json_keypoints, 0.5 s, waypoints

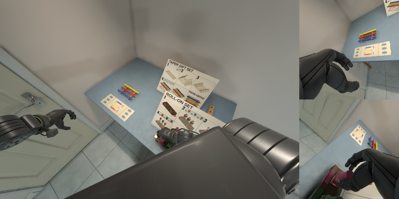R 240 -169 94, 0 -1 -100, 86 50 0, 32, tips 13 17 105, 20 62 105, 6 62 105, -9 35 53, -18 33 48. L 423 241 320, 0 0 -100, -94 33 0, 36, tips 13 -15 104, 20 -63 105, 6 -63 105, -8 -34 55, -18 -32 50. Base. Camera 118 -28 758, 53 -22 -82, -38 -92 0
{"right": {"points": [239.8, -168.5, 213.9, 217.6, -182.6, 93.9, 262.7, -156.4, 93.9], "thumb": [12.7, 17.0, 104.6], "index": [20.2, 62.0, 105.2], "middle": [5.5, 61.6, 105.0], "ring": [-8.6, 34.7, 53.2], "little": [-18.5, 33.5, 48.2]}, "left": {"points": [422.4, 240.9, 440.1, 396.2, 250.4, 320.1, 448.8, 231.7, 320.1], "thumb": [12.6, -15.0, 104.3], "index": [20.0, -63.5, 105.3], "middle": [5.7, -63.4, 105.3], "ring": [-8.3, -33.9, 55.3], "little": [-17.9, -32.5, 49.8]}, "base": [0.0, 0.0, 0.000]}

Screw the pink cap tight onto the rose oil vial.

{"right": {"points": [240.3, -174.1, 214.3, 244.0, -201.3, 94.5, 236.4, -149.3, 94.0], "thumb": [12.8, 17.4, 104.6], "middle": [5.6, 61.7, 105.0], "ring": [-8.6, 34.4, 54.8], "little": [-17.6, 33.3, 49.6]}, "left": {"points": [423.3, 241.1, 439.7, 397.2, 250.5, 319.7, 449.6, 231.9, 319.7], "thumb": [12.7, -14.6, 104.3], "ring": [-8.3, -34.0, 55.3], "little": [-17.3, -32.3, 49.5]}, "base": [0.1, 0.0, 0.000]}
